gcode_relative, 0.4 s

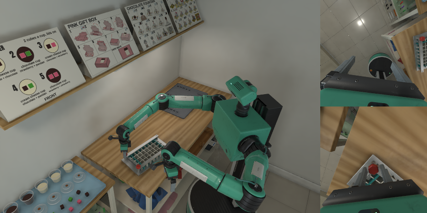R 765 -175 76, 1 0 -100, -15 -99 0, 40. L 587 275 319, 0 0 -100, 0 -100 0, 110. Base. Camera 841 994 1329, -21 -78 -59, -97 25 2

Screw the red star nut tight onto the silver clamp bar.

T1 G91 G1 X0.0 Y0.0 Z0.0 A0.0 B0.1 C0.3 S0.2
